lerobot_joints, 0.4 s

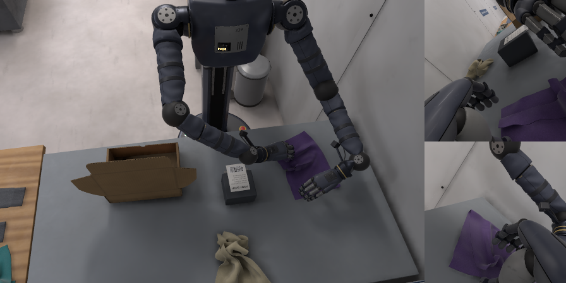R joints 72 4 -113 67 -20 30 84, 443 181 50, -9 39 -92, -21 89 40, 57, tips 15 11 125, 21 82 125, 4 83 125, -13 83 122, -28 85 109. L joints 39 29 -19 48 91 -78 -88, 608 260 40, 10 -33 -94, -28 90 -34, 58, tips 15 -10 124, 21 -83 125, 4 -83 125, -13 -84 121, -27 -86 110. Torso joints 797. Base. Camera 986 -212 1196, -49 9 -87, 14 99 3
{"right_j1.pos": 71.9, "right_j2.pos": 4.0, "right_j3.pos": -112.7, "right_j4.pos": 67.2, "right_j5.pos": -19.5, "right_j6.pos": 29.9, "right_j7.pos": 83.6, "right_grip.pos": 59, "right_thumb_x.pos": 15.1, "right_thumb_y.pos": 10.9, "right_thumb_z.pos": 124.5, "right_index_x.pos": 20.6, "right_index_y.pos": 82.3, "right_index_z.pos": 125.3, "right_middle_x.pos": 4.3, "right_middle_y.pos": 82.8, "right_middle_z.pos": 125.4, "right_ring_x.pos": -12.6, "right_ring_y.pos": 83.4, "right_ring_z.pos": 121.6, "right_little_x.pos": -27.5, "right_little_y.pos": 85.2, "right_little_z.pos": 109.3, "left_j1.pos": 39.2, "left_j2.pos": 28.7, "left_j3.pos": -18.7, "left_j4.pos": 48.4, "left_j5.pos": 91.4, "left_j6.pos": -78.1, "left_j7.pos": -88.4, "left_grip.pos": 60, "left_thumb_x.pos": 14.9, "left_thumb_y.pos": -10.2, "left_thumb_z.pos": 124.4, "left_index_x.pos": 20.9, "left_index_y.pos": -82.7, "left_index_z.pos": 125.3, "left_middle_x.pos": 4.0, "left_middle_y.pos": -83.0, "left_middle_z.pos": 125.2, "left_ring_x.pos": -12.6, "left_ring_y.pos": -83.6, "left_ring_z.pos": 121.3, "left_little_x.pos": -27.4, "left_little_y.pos": -85.6, "left_little_z.pos": 109.6, "t1.pos": 797.0, "forward.pos": 0.0, "left.pos": 0.0, "turn_left.pos": 0.0}

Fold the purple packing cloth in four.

{"right_j1.pos": 66.5, "right_j2.pos": 5.0, "right_j3.pos": -108.1, "right_j4.pos": 63.9, "right_j5.pos": -18.6, "right_j6.pos": 33.1, "right_j7.pos": 77.9, "right_grip.pos": 59, "right_thumb_x.pos": 15.3, "right_thumb_y.pos": 11.1, "right_thumb_z.pos": 124.5, "right_index_x.pos": 20.6, "right_index_y.pos": 82.5, "right_index_z.pos": 125.3, "right_middle_x.pos": 4.3, "right_middle_y.pos": 82.1, "right_middle_z.pos": 125.6, "right_ring_x.pos": -12.7, "right_ring_y.pos": 83.3, "right_ring_z.pos": 121.6, "right_little_x.pos": -27.5, "right_little_y.pos": 85.2, "right_little_z.pos": 109.3, "left_j1.pos": 39.4, "left_j2.pos": 28.1, "left_j3.pos": -18.8, "left_j4.pos": 47.1, "left_j5.pos": 91.2, "left_j6.pos": -77.7, "left_j7.pos": -89.3, "left_grip.pos": 60, "left_thumb_x.pos": 14.8, "left_thumb_y.pos": -10.5, "left_thumb_z.pos": 124.4, "left_index_x.pos": 20.9, "left_index_y.pos": -82.5, "left_index_z.pos": 125.3, "left_middle_x.pos": 4.1, "left_middle_y.pos": -83.2, "left_middle_z.pos": 125.2, "left_ring_x.pos": -12.6, "left_ring_y.pos": -83.8, "left_ring_z.pos": 121.3, "left_little_x.pos": -27.3, "left_little_y.pos": -85.5, "left_little_z.pos": 109.6, "t1.pos": 797.1, "forward.pos": 0.0, "left.pos": 0.0, "turn_left.pos": 0.0}
